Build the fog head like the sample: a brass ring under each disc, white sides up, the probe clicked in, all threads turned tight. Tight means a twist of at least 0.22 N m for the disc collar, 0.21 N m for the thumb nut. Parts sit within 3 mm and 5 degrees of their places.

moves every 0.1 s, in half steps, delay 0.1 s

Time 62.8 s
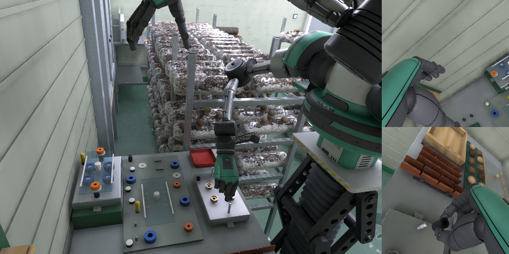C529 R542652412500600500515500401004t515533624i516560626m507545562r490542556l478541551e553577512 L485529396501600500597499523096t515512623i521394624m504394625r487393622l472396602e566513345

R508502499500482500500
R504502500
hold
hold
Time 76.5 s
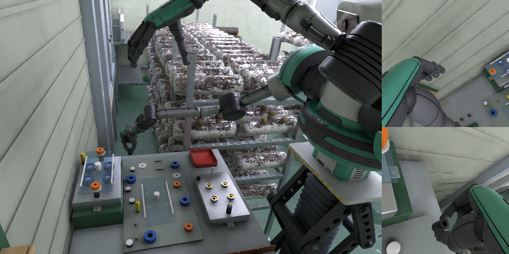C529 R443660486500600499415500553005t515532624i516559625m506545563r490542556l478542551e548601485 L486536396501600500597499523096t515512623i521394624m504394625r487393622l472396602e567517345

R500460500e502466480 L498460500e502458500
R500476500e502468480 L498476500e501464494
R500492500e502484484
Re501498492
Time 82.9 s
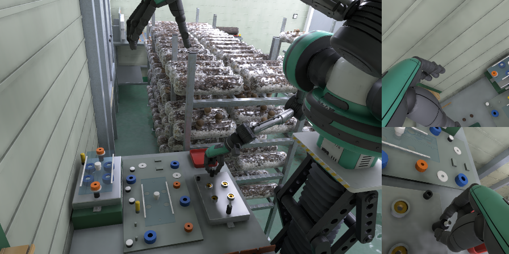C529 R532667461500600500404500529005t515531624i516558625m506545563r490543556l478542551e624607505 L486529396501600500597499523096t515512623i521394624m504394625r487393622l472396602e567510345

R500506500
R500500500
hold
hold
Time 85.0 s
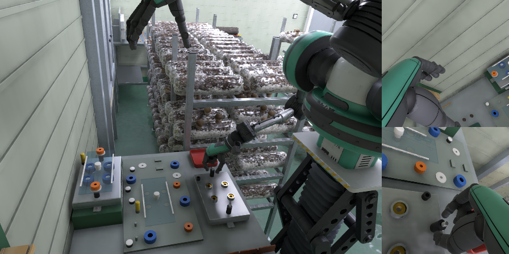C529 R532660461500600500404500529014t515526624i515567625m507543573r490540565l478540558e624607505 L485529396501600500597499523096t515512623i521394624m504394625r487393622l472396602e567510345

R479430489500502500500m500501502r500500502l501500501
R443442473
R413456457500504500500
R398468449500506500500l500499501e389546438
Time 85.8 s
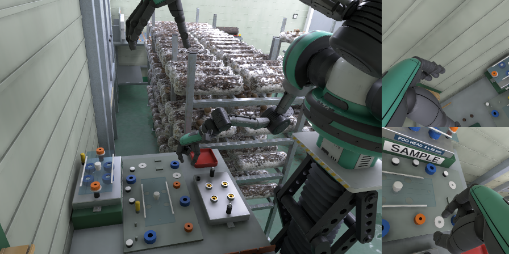C529 R500645445501600500407501537015t515526624i515567625m507544574r490540566l478539560e590618485 L485529396501600500597499523096t515512623i521394624m504394625r487393622l472396602e567510345

R398480449500520502500
R396482449500524502500e394472428
R396484447500530500500e384450443
R394484446500536500500e378430446
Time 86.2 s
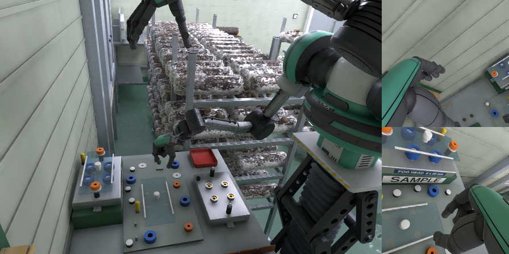C529 R479641434501600501415501552015t515526624i515567625m507544574r490540566l478539560e567612470 L485529396501600500597499523096t515512623i521394624m504394625r487393622l472396602e567510345

R401486453498540502500e393422434
R414490461498542502500e417424421
R434496467500542502500
R451502474500542502500
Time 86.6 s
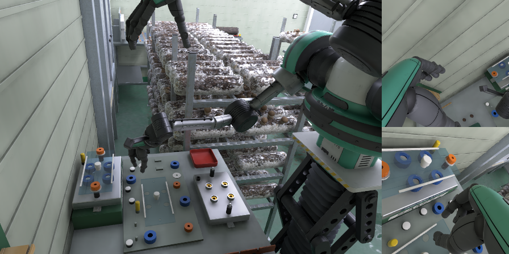C529 R461639426501600500433500575015t515526624i515567625m507544574r490540566l478539560e548596454 L485529396501600500597499523096t515512623i521394624m504394625r487393622l472396602e567510345

R470502484500532502500
R489502495500516502500
hold
hold
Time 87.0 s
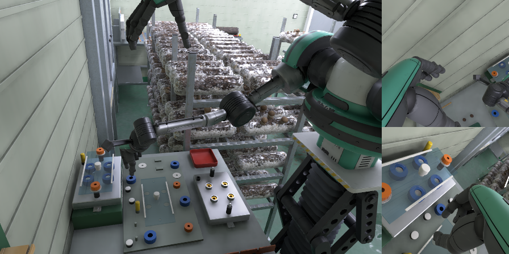C529 R457640423500600500445500584015t515526624i515567625m507544574r490540566l478539560e544588446 L485529396501600500597499523096t515512623i521394624m504394625r487393622l472396602e567510345

hold
R500500500
hold
R500506498e498504500 L500508498e500508500
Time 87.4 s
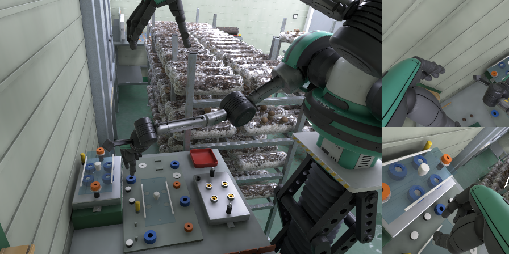C529 R457640424500600500445500583015t515526624i515567625m507544574r490540566l478539560e544588447 L485529396501600500597499523096t515512623i521394624m504394625r487393622l472396602e567510345

R500520500e500520498 L500520500e500520500
R500538502e503538494 L500538500e498536498
R500552500e503548490 L500550500e497546496
R500552500500502500500e503550492 L500552500e497548496
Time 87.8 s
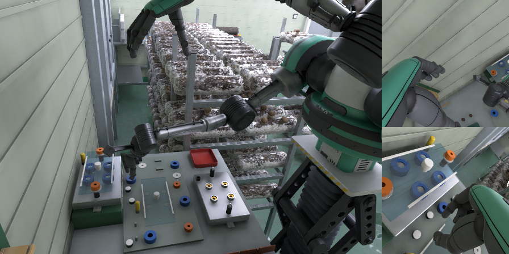C529 R457649424500600500445500583015t515526624i515567625m507544574r490540566l478539560e545594446 L485538396501600500597499523096t515512623i521394624m504394625r487393622l472396602e567517344

R500546500e503550494 L498544500e498544498
R500540500500500500500e502550496 L500540500e498542500
R500538500e500550498 L502538500e496542500
R502540500e500552498 L502542500e496544498
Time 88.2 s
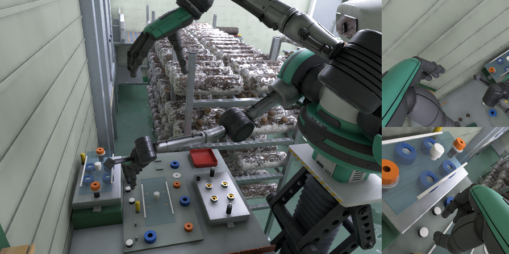C529 R457657424500600500445500584015t515526624i515567625m507544574r490540566l478539560e545605445 L485546396501600500597499523096t515512623i521394624m504394625r487393622l472396602e566526343

R502542500e502554496 L500542500e496544498
R500542500e502554496 L500540500e496542498
R500540502e500554496 L500538498e496542498
R500536500e500554496 L502536500e494542497
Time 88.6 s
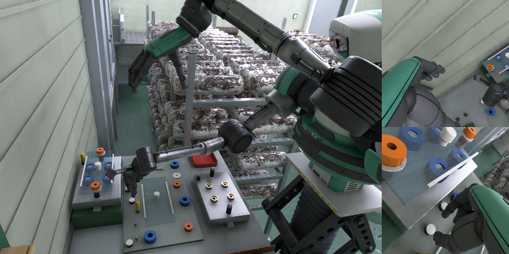C529 R457667424500600500445500584015t515526624i515567625m507544574r490540566l478539560e546616444 L485556396501600500597499523096t515512623i521394624m504394625r487393622l472396602e565535342

R500528500e500554496 L502528500e496538500
R500514500e503540494 L502516500e498526502
L502504500
hold
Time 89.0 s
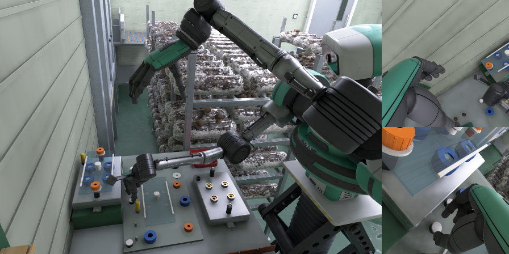C529 R457669424500600500445500584015t515526624i515567625m507544574r490540566l478539560e546625443 L485559396501600500597499523096t515512623i521394624m504394625r487393622l472396602e564541343

hold
hold
R500502500
R500508498500508500500
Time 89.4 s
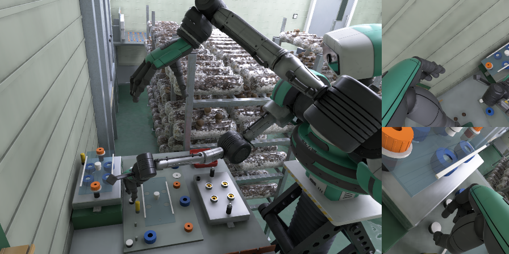C529 R457669424500600500445500584015t515526624i515567625m507544574r490540566l478539560e546624443 L485559396501600500597499523096t515512623i521394624m504394625r487393622l472396602e564540343

R503516494500524500500e483474492 L500502500
R505522495500530500500e477466491
R504520500500522500500e483474494
R502516502500510500500e492486497
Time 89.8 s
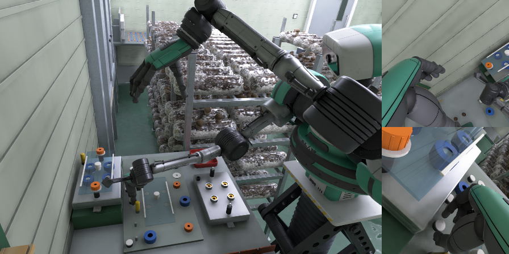C529 R457673423500600500460500592015t515526624i515567625m507544574r490540566l478539560e543619441 L485559396501600500597499523096t515512623i521394624m504394625r487393622l472396602e564541343

Re498494500
hold
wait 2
Rt500505500i500495500
hold
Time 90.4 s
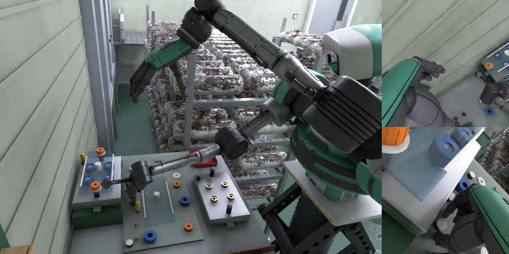C529 R457674423500600500461500592013t515527624i515566626m507544574r490540566l478539560e542618441 L485559396501600500597499523096t515512623i521394624m504394625r487393622l472396602e564541343

Rt500505500i500495500
Rt500504500i501494500
Rt500502499i500496499
Rt501507498i501493498m500500498r500500498l501501498
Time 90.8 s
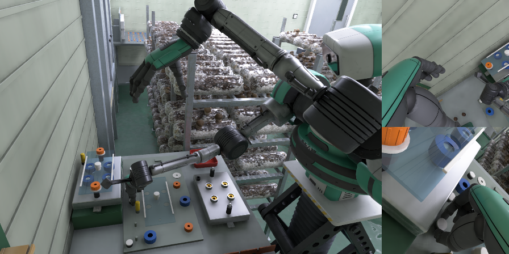C529 R457674423500600500461500592008t515530625i515562626m507544574r490540566l478539560e542618441 L485559396501600500597499523096t515512623i521394624m504394625r487393622l472396602e564541343

Rt501511496i502489496m500500497r500500497
Rt501512497m500500497l501500497
R500496500t501512497i502489497m500500497r500500497l501500497
R500486500m500500497r500500497
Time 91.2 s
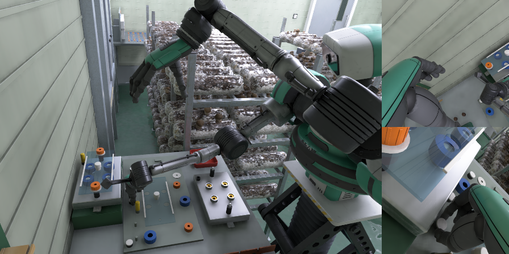C529 R457674423500600500461500592007t515531624i516561625m507544571r490540563l479539557e542618441 L485559396501600500597499523096t515512623i521394624m504394625r487393622l472396602e564541343

R500480500m500500497r500500497l500500498
R500482500i501488496m500500497r500500497l500500498e495498511
R502490500e495496511
R500494500m500500497r500501497l500501498e497498506
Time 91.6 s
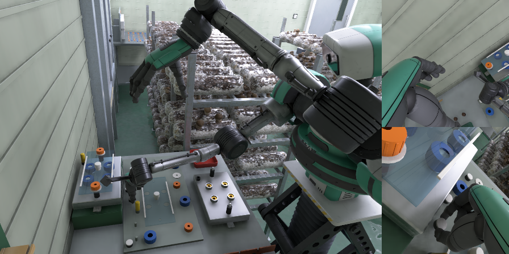C529 R457671423500600501461499592007t515531624i515561626m507544568r490540560l479540554e542618443 L485559396501600500597499523096t515512623i521394624m504394625r487393622l472396602e564541342

hold
Rm500500497r500501498l500501498
hold
R500494500m500501498r500501499l500501499 L502494500
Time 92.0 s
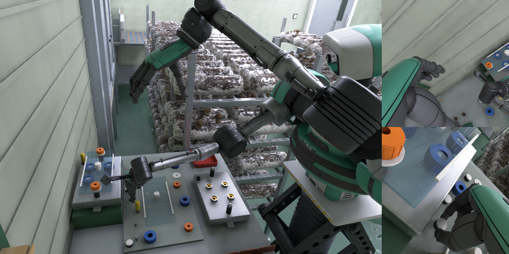C529 R457670423500600500461500592007t515531624i515561625m507544564r490541557l478541552e541618443 L485559396501600500597499523096t515512623i521394624m504394625r487393622l472396602e564541343

R500484500e504482497 L502484500e502484502
R500468500e507462491 L502468500e506468503
R502452500500500502500r499501499e507448491 L504452502e507456505
R504444500e507444493 L504446500e507452509
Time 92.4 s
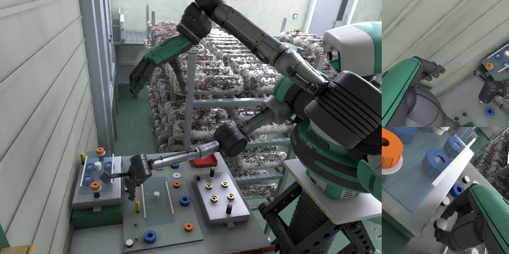C529 R457664423499600500461500592007t515531624i515561625m507545563r490542557l478541551e542612442 L486553396501600500597499523096t515512623i521394624m504394625r487393622l472396602e565535344

R502444500e505442493 L502444500e507450509
R500454500e503442492 L498454500e505454505
R500462500e501444494 L498462502e504458502
R500460500e501444494 L498460500e504456502
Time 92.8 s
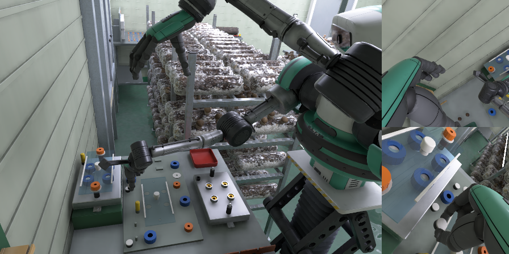C529 R457654423499600500461499592007t515531624i515561625m507545563r489542556l478542551e543600440 L486542396501600500597499523096t515512623i521394624m504394625r487393622l472396602e567525345

R500456500e501444494 L498458500e504456502
R502458500e501444494 L500458500e502456500
R502458500e501444494 L500456500e502456500
R502460500e501444494 L500458500e502456498
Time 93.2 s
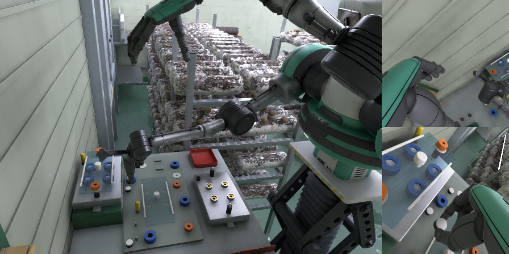C529 R457646423499600500461499592007t515531624i515561625m507545563r489542556l478542551e543588439 L486534396501600500597499523096t515512623i521394624m504394625r487393622l472396602e567516346

R500468500e499444494 L500470500e501460494
R500484500e499464496 L500486500e501476494
R500496500e499490496 L498496498
Re500506498
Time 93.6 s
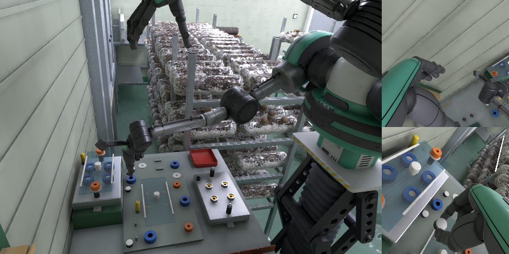C529 R457640423499600500461499592007t515531624i515561625m507545563r489542556l478542551e544581439 L486529396501600500597499523096t515512623i521394624m504394625r487393622l472396602e567510345

L500498500
R500496500500500500500
hold
R504494500500490500500
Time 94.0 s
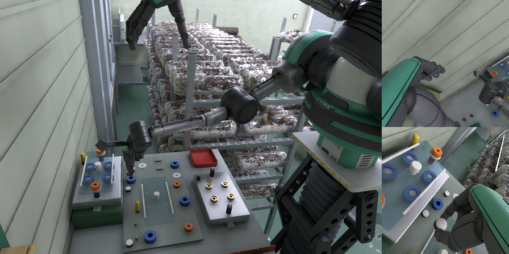C529 R457641423499600500461500592007t515531624i515561625m507545563r489542556l478542551e544581439 L485529396501600500597499523096t515512623i521394624m504394625r487393622l472396602e567510345

R512492501500474500500e521564539
R526496503500464500500e530584564
R542502501500458500500e540584569
R556508501500458500500e550578565
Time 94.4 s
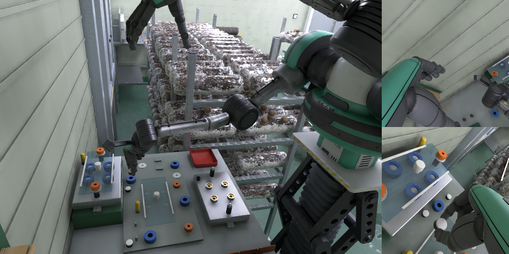C529 R461640423499600500444499583007t515531624i515561625m507545563r489542556l478542551e550596449 L485529396501600500597499523096t515512623i521394624m504394625r487393622l472396602e567510345

R566510502500458500500
R572512503500460500500e556560571
R574514503500460500500e553548573
R574518503500458498500e554538571
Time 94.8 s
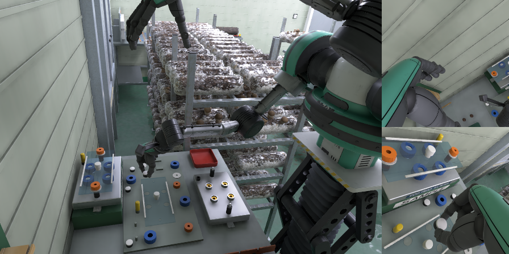C529 R475643424499600500422499563007t515531624i515561625m507545563r489542556l478542551e562609464 L485529396501600500597499523096t515512623i521394624m504394625r487393622l472396602e567510345

R572518503500458498500
R572518503500460500500
R572520501500460500500
R572520503500460500500
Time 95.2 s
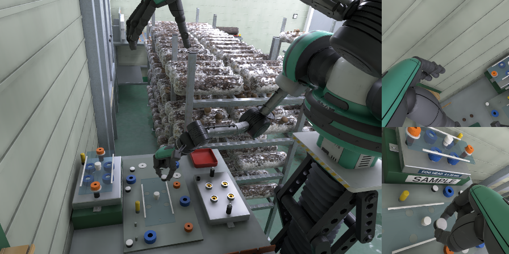C529 R490647424499600501407499537007t515531624i515561625m507545563r489542556l478542551e573615477 L485529396501600500597499523096t515512623i521394624m504394625r487393622l472396602e567510345

R572522503500460500500
R572522503500458498500
R572522503500458498500
R570524503498460500500e537484571
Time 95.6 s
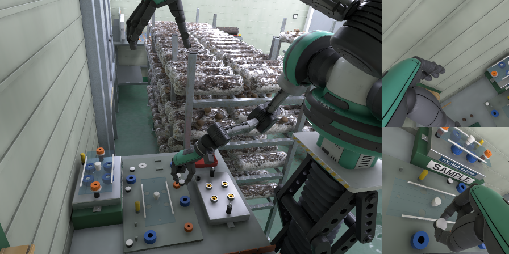C529 R505652425500600501400500508007t515531624i515561625m507545563r489542556l478542551e584615491 L485529396501600500597499523096t515512623i521394624m504394625r487393622l472396602e567510345

R570524503498460500500
R572526503500460498500
R572526503500460498500
R564526504500460500500
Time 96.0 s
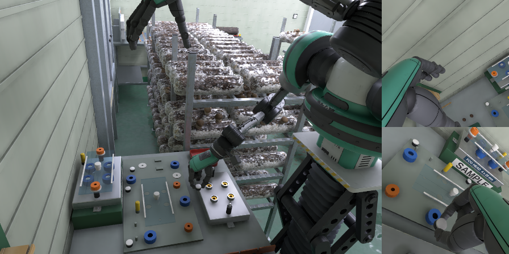C529 R520657426500600501402500479007t515531624i515561625m507545563r489542556l478542551e591610504 L485529396501600500597499523096t515512623i521394624m504394625r487393622l472396602e567510345

R554522503500462500500
R542520503500470500500
R530518502500482498500
R516512500500490498500
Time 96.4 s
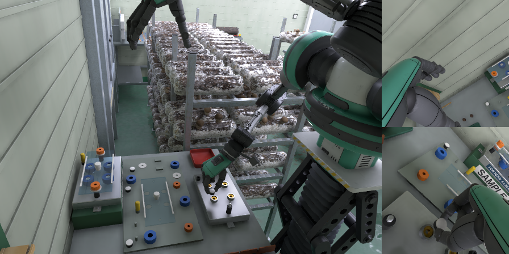C529 R531662426500600501411500455007t515531624i515561625m507545563r489542556l478542551e593605512 L485529396501600500597499523096t515512623i521394624m504394625r487393622l472396602e567510345

hold
hold
hold
hold
hold
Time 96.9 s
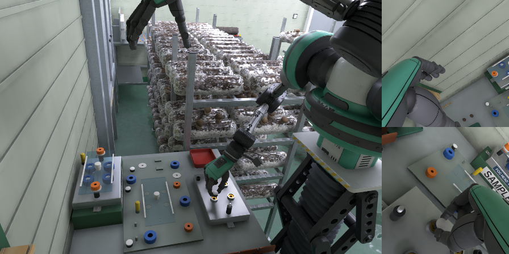C529 R532663426500600501412501453007t515531624i515561625m507545563r489542556l478542551e593605512 L485529396501600500597499523096t515512623i521394624m504394625r487393622l472396602e567510345

R500502500
R500506500
R500508500
R500508500
R500508500
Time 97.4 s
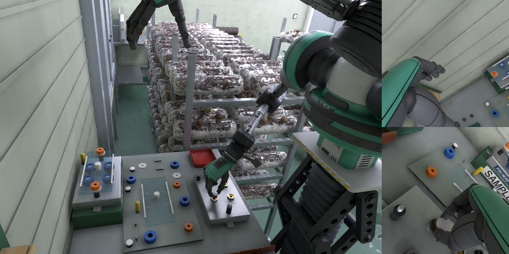C529 R532664426500600501412501453007t515531624i515561625m507545563r489542556l478542551e593605512 L485529396501600500597499523096t515512623i521394624m504394625r487393622l472396602e567510345

R502508500
R502506500
R500506500
hold
